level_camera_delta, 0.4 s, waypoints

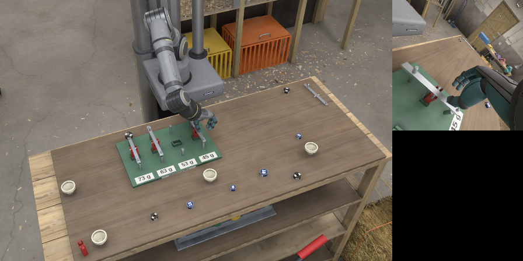R 23 1065 1053, -2 100 3, 91 0 42, 24, tips 12 21 104, 20 57 105, 5 57 105. Base. Camera 1160, 0 72 70, 100 1 0

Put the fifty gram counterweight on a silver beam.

R644494589499500499514t500493500i500506500m500507500 B500500500
